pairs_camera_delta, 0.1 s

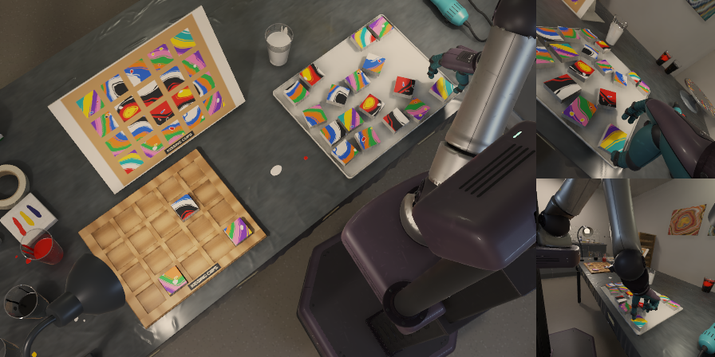R 462 -255 1564, 1 34 94, -75 -62 23, 58, tips 15 10 124, 24 83 125, 6 84 125, -10 40 66, -21 39 60. Base. Camera 1448, 0 -34 -94

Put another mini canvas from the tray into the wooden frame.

position x=+5 y=+1 z=+5 rotation rx=+0.0 ry=-0.1 rz=-0.1 grip=-1 thumb thumb_x=+0 thumb_y=-1 thumb_z=+0 index index_x=+0 index_y=+0 index_z=+0 middle middle_x=+0 middle_y=+1 middle_z=+0 ring ring_x=+0 ring_y=+0 ring_z=+0 little little_x=+0 little_y=+0 little_z=+0
